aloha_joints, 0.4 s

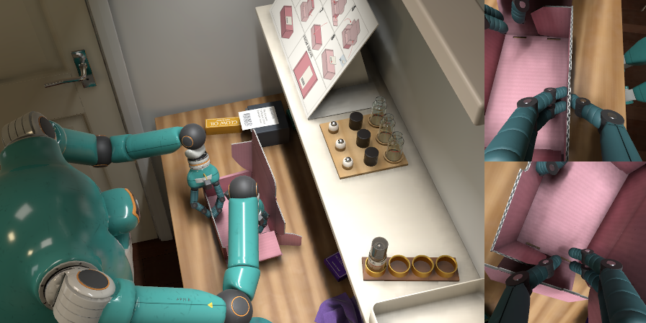R joints 62 27 -52 92 56 -93 42, 469 -30 72, 10 10 -99, 91 39 13, 10, tips 0 -14 146, 12 13 147, -12 13 147. L joints 30 26 -19 104 60 -96 34, 396 95 41, -5 -50 -87, -99 13 -1, 0, tips 0 11 144, 12 -3 146, -12 -3 144. Torso joints 481. Base. Camera 140 -930 1595, 21 58 -79, 91 -40 -6
[0.525, 0.459, -0.337, 1.821, 1.054, -1.679, 0.590, 0.00, 0.000, 0.011, 0.144, 0.012, -0.003, 0.146, -0.012, -0.003, 0.144, 1.088, 0.477, -0.906, 1.608, 0.977, -1.624, 0.731, 0.08, 0.000, -0.014, 0.146, 0.012, 0.013, 0.147, -0.012, 0.013, 0.147, 0.481, 0.000, 0.000, 0.000]

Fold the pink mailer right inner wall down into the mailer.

[0.523, 0.460, -0.338, 1.816, 1.053, -1.678, 0.586, 0.00, 0.000, -0.010, 0.132, 0.012, 0.014, 0.137, -0.012, 0.011, 0.137, 0.853, 0.634, -0.735, 1.698, 1.048, -1.418, 0.738, 0.11, 0.000, -0.017, 0.146, 0.012, 0.016, 0.147, -0.012, 0.016, 0.147, 0.480, 0.000, 0.000, 0.000]
